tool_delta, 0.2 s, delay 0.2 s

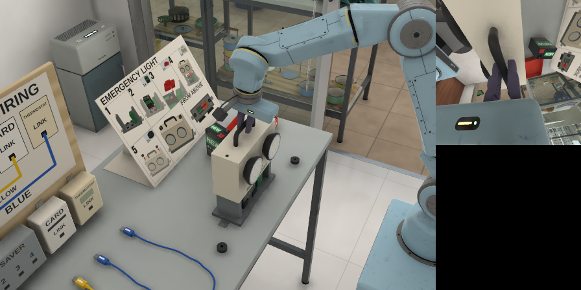R 31 684 897, -11 99 6, -85 -13 51, 11. Camera 928, -3 64 77, 100 4 0

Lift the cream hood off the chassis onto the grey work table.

R501510419500500499489
